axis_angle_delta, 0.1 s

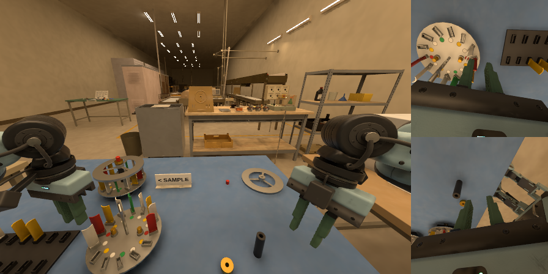R 413 -217 154, -12 24 -96, -87 -49 -1, 28. L 482 297 138, -1 0 -100, 20 98 0, 22. Base. Camera 228 -4 433, 94 -4 -35, -5 -100 0

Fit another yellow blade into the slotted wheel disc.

right position: 0.0 0.0 0.1
left position: 0.4 1.9 -0.1; rotation: 0.02 0.00 1.00 21.0
base: 0.0 0.0 0.0
